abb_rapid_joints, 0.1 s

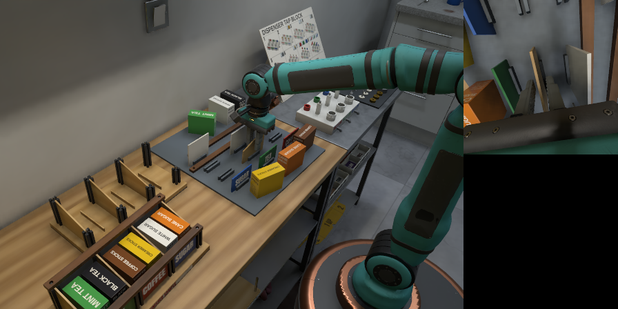R joints -7 -6 119 0 67 96, 567 59 57, 0 0 -100, 100 1 0, 20. Camera 20 881 780, 48 -62 -62, -77 -64 5
MoveAbsJ [-6.6,-5.7,118.8,0.1,66.9,96.0], vmax, fine, tool0;
g_MoveTo 20.1;

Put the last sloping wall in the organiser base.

MoveAbsJ [-6.6,-5.6,118.7,0.1,67.0,96.0], vmax, fine, tool0;
g_MoveTo 2.9;
